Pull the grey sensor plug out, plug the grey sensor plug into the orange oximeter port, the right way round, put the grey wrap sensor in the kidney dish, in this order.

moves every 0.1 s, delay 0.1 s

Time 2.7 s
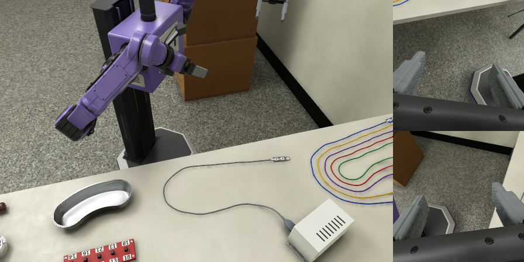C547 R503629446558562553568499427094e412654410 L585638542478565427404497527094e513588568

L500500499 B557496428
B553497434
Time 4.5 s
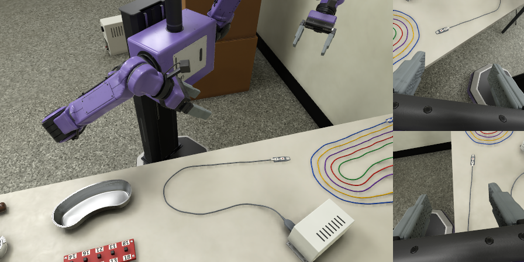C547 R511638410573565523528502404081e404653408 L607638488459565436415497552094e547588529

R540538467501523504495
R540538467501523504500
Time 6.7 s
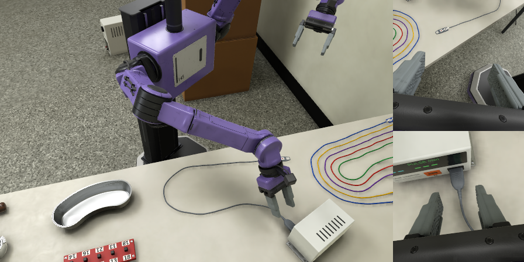C547 R571698360533582453418500443050e475627402 L607638488459565436415497552094e547588529

R509519488500500500490e511517499
R511525484
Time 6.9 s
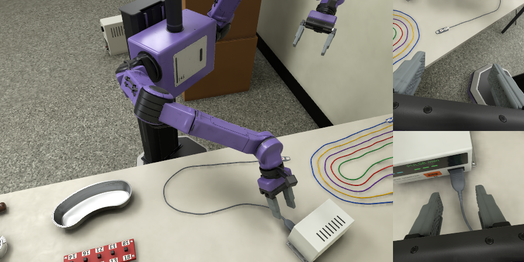C547 R572700359533582453418500443050e476628402 L607638488459565436415497552094e547588529

R511525483
R510522486
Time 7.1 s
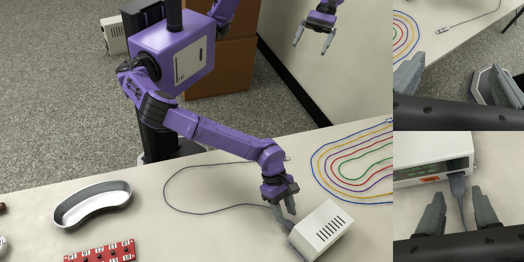C547 R574704356532582453418500443040e479632402 L607638488459565436415498552094e547587529

R508517489
R505510494
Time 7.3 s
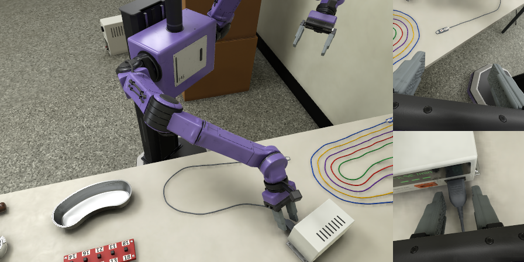C547 R576708353532582453418500443040e481635402 L607638488459565436415497552094e547587529

R502505497
R500501499
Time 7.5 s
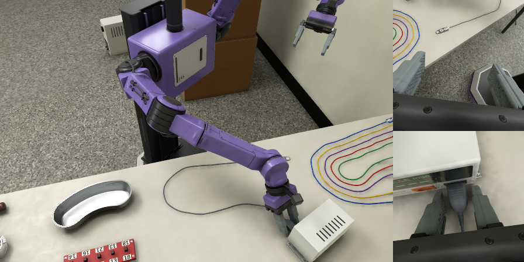C547 R577710352533582453418500443040e483638402 L607638488459565436415497552094e547587529

R499500500500500500460
hold
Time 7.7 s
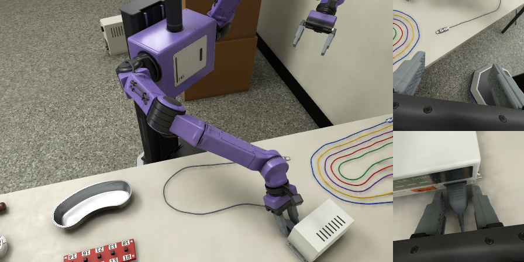C547 R577710352533582453418500443038e483638403 L607638488459565436415497552094e547587529

hold
hold
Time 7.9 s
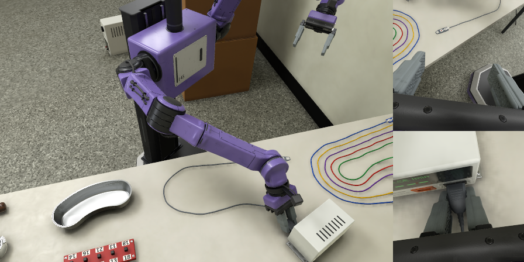C547 R577710352533582453418500443024e483638402 L607638488459565436415497552094e547587529

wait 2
R498500503
R496500506
R494500508
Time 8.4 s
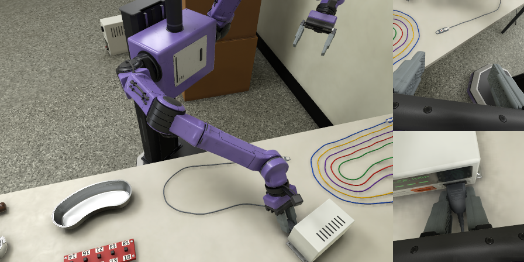C547 R577710352533582453418500443024e483638402 L607638488459565436415497552094e547587529

R492499511
R492499512
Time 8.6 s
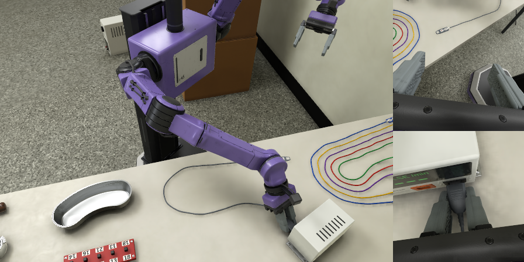C547 R576710353533581452418500443024e482637402 L607638488459565436415497552094e547587529

R494499510
R502501510
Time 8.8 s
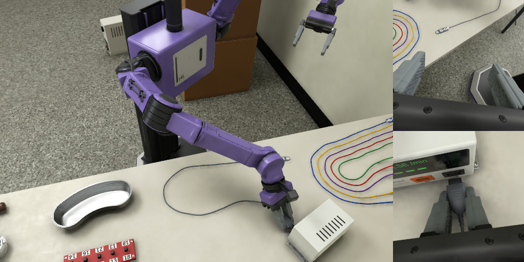C547 R574710356533582453418500443024e481635402 L607638488459565436415498552094e547587529

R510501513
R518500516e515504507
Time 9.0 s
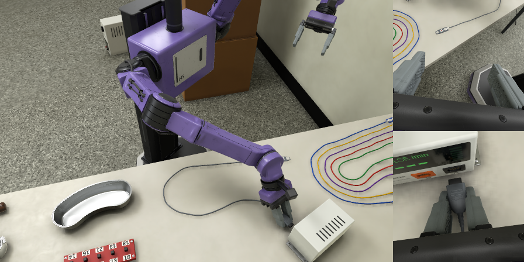C547 R575710357533582453418500443024e481634402 L607638488459565436415497552094e547587529

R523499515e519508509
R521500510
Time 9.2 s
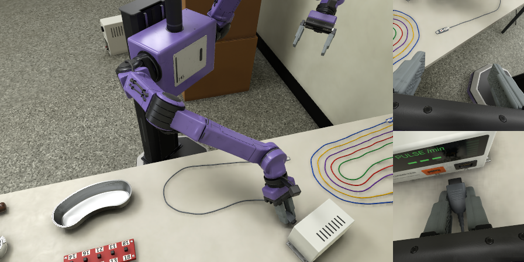C547 R578710360532582453418500443024e483635403 L607638488459565436415497552094e547588529

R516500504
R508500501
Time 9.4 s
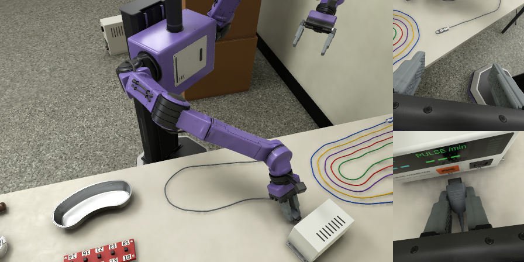C547 R582710362532582453418500443024e487637405 L607638488459565436415497552094e547588529

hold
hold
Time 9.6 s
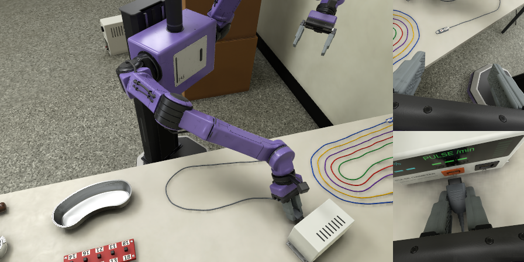C547 R584710362532582453418500443024e488637406 L607638488459565436415497552094e547588529

R500500500
hold
hold
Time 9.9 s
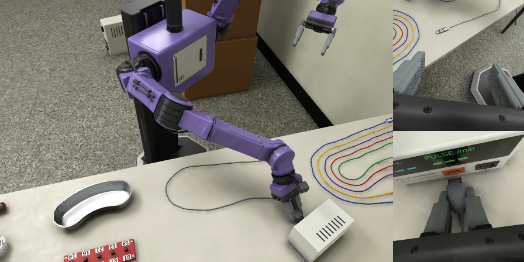C547 R584710362533582453418500443024e488637406 L607638488459565436415497552094e547588529

R501499499503500503500
R501499497506501505500
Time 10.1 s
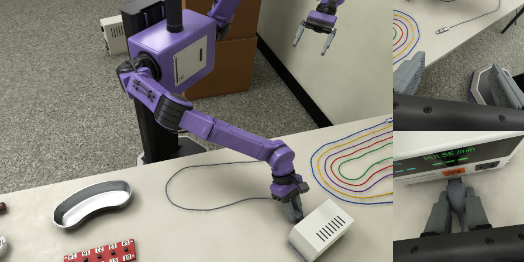C547 R584710362532582453418500443024e489637406 L607638488459565436415497552094e547588529

R502499497506501505500
R502500497
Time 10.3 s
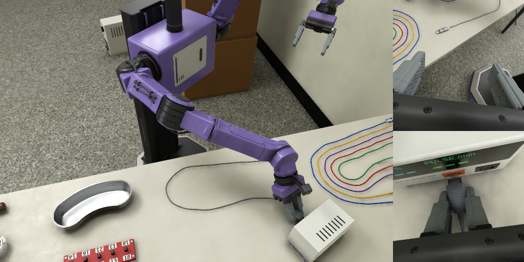C547 R584710361529585456417499444024e490639406 L607638488459565436415497552094e547588529

R503500496
R503500495
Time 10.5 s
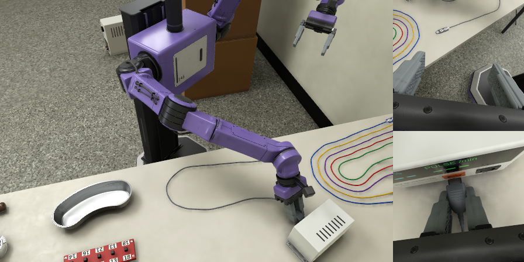C547 R584710361528586458417499444024e491640407 L607638488459565436415497552094e547588529

R504500495
R504499494
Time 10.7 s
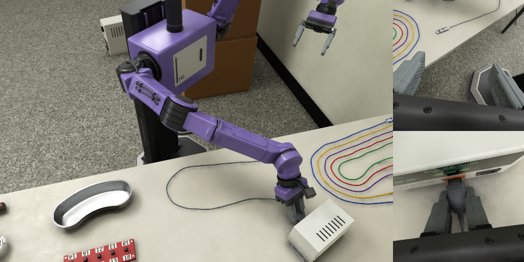C547 R585710360528586458417499444024e492641408 L607638488459565436415497552094e547588529

R504499494
R505499492
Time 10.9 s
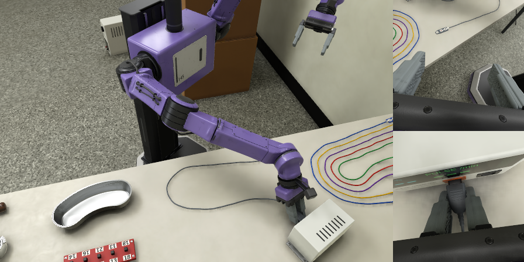C547 R585710360527587458417499444024e493642408 L607638488459565436415498552094e547588529

hold
R505499492
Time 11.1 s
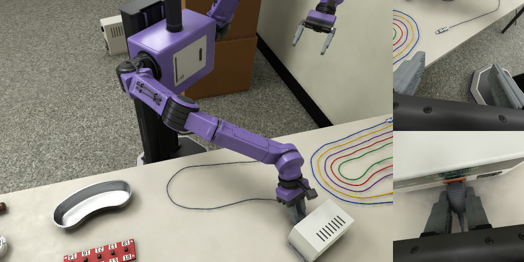C547 R585710359527587458417499444024e494643409 L607638488459565436415498552094e547588529

R504499494499500499500
R503499495
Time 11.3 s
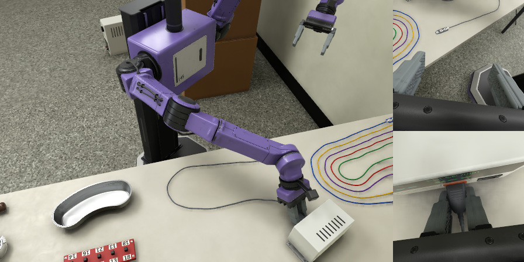C547 R586710359527587459417499444024e494643409 L607638488459565436415498552094e547588529

R502499497
R500499498
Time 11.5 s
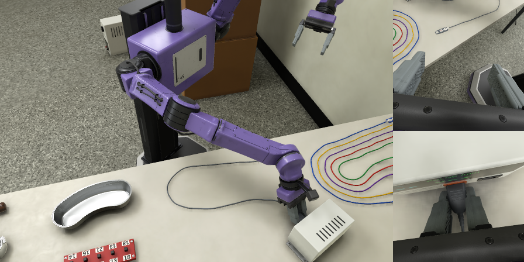C547 R586710359527587459417499444024e495643409 L607638488459565436415498552094e547588529

R499499500
R499499501
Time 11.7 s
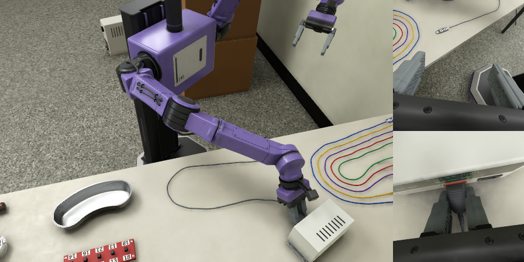C547 R586710359528587459417499444024e494643409 L607638488459565436415497552094e547588529

R499499502
hold
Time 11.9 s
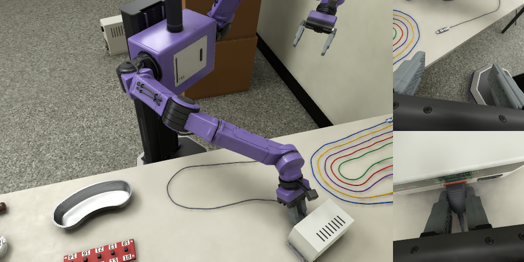C547 R586710359528586458417499444024e493642408 L607638488459565436415497552094e547588529

hold
hold
R499499501
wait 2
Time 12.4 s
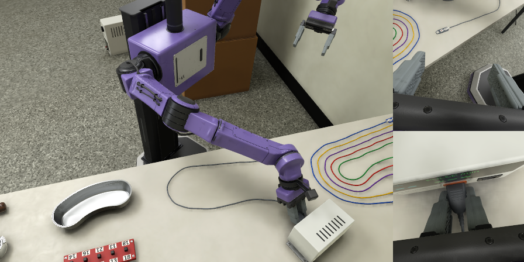C547 R586710359528586458417499444024e493642408 L607638488459565436415497552094e547588529

hold
R499499501500500500521
hold
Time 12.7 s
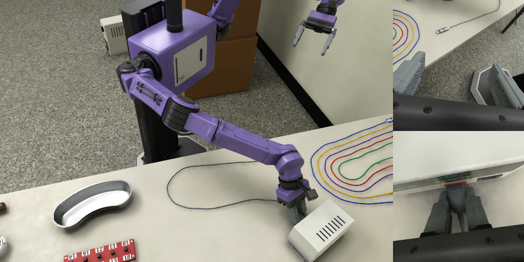C547 R586710359528586458417499443024e493642408 L607638488459565436415497552094e547588529

hold
hold
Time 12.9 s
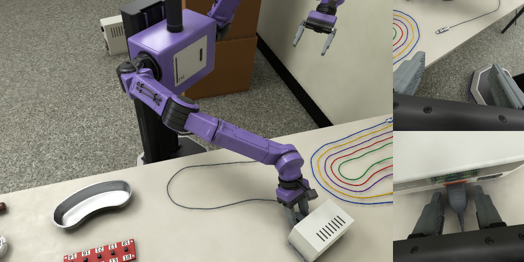C547 R586710359528586458418499443045e493642408 L607638488459565436415497552094e547588529

R498496502
R495484510500499500500
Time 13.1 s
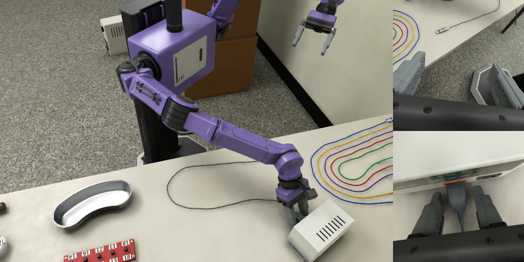C547 R586710359528586458418499443045e493642408 L607638488459565436415497552094e547588529

R491474518500497500500
R491470525500493500500
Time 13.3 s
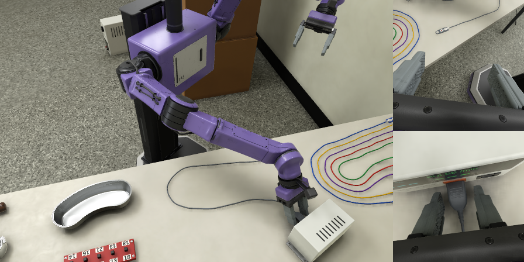C547 R585709360528586458418499443045e492640408 L607638488459565436415497552094e547588529

R492475530500489500500
R496482535500484499500
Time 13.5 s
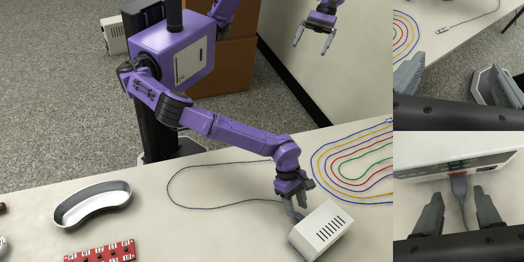C547 R583703364530586459420499441045e488634406 L607638488459565436415497552094e547588529

R498487538500481499500e477488491
R499489540500479499500
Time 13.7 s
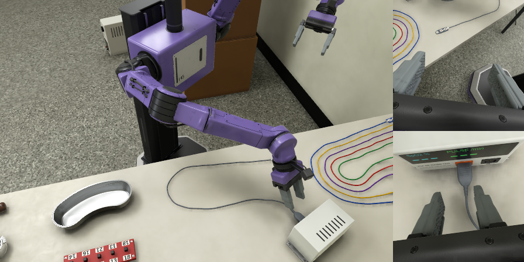C547 R582699370534586461425500434045e484630405 L607638488459565436415497552094e547588529

R499490541500478499500
R499490542500477499500
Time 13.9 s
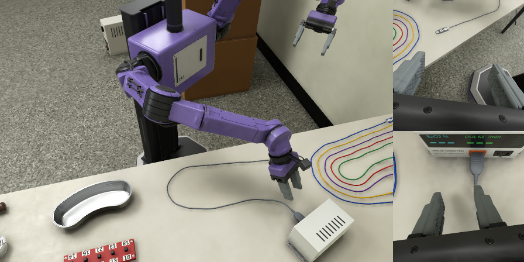C547 R582697377539585465434500425045e480629403 L607638488459565436415497552094e547588529

R499493542500477499500
R499495543500477499500
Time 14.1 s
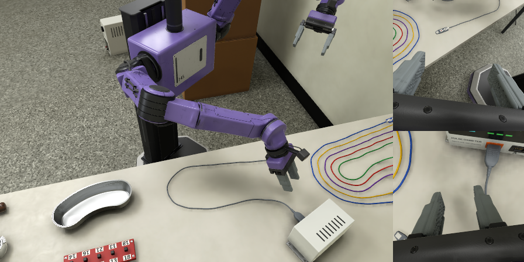C547 R582696384544585471445500416045e477627402 L607638488459565436415497552094e547588529

R499499543500477499500
R498502542500477499500e489508493
